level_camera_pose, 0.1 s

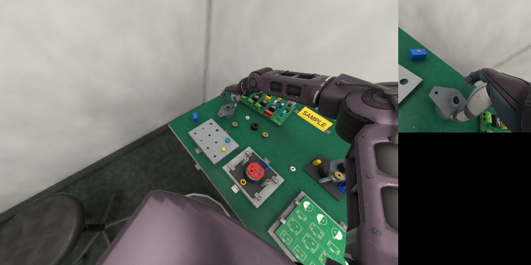R 134 438 441, 0 100 -1, -51 0 86, 60, tips 12 3 105, 20 76 105, 5 76 105, -8 34 56, -18 33 50. Base. Camera 1258, 0 84 54, 100 0 0
R533610360500600499449500586060t500500500i500500500m500500500r500500500l500500500 B500500500

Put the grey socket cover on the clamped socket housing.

R533610360500600499449500586054t500504500i500494500m500494500
